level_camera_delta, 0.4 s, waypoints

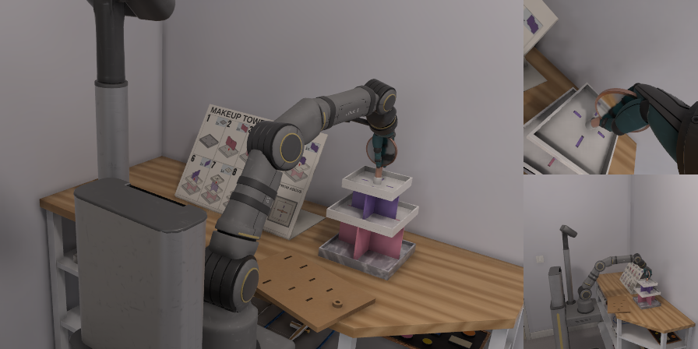R 323 483 1403, 0 100 2, 56 -2 83, 2, tips 12 30 104, 18 44 105, 3 44 105. Base. Camera 736, 2 36 93, 100 -6 0

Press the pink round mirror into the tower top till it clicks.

R501510501499500500498t501502499i499497499m501499499 B500500500
